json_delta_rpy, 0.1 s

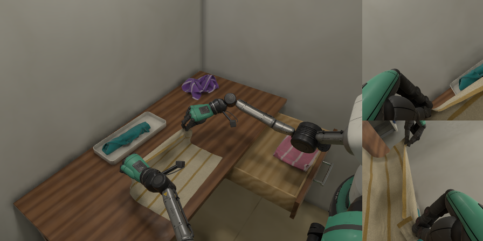R 736 -167 911, 56 20 -80, 35 83 45, 0, tips 13 45 124, 23 46 124, 6 53 126, -10 43 56, -22 42 51. L 759 162 942, 61 -10 -79, -78 14 -62, 0, tips 15 -43 125, 23 -51 126, 5 -47 124, -10 -43 56, -22 -42 51. Base. Camera 195 616 1708, 46 -63 -62, -83 -56 -4

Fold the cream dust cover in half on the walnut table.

{"right": {"position": {"x": -7.5, "y": 0.0, "z": -3.5}}, "left": {"position": {"x": -11.0, "y": -0.4, "z": -2.6}, "rotation": {"roll": -0.2, "pitch": -0.6, "yaw": 0.1}}}
